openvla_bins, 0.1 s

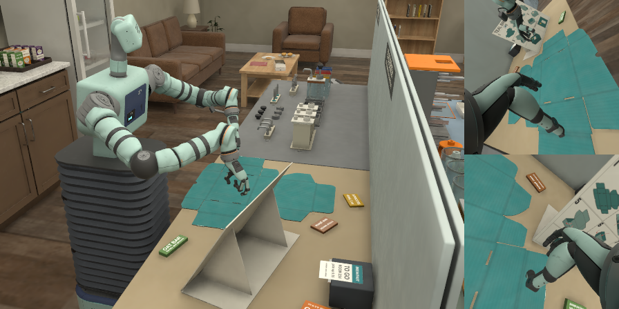R 12 122 1588, -22 77 59, 68 56 -48, 38, tips 13 4 97, 13 73 97, 5 37 62. L 1 -50 1923, 0 91 42, -28 -41 87, 81, tips 13 10 103, 18 -89 104, 3 -89 105. Base. Camera 878, -1 -91 -41

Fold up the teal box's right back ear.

130 131 129 128 128 128 93 128 122 124 127 133 125 128 127 130 129 138 111 128 145 136 255 128 128 128 128 128 128 128 128 128 128 128 128
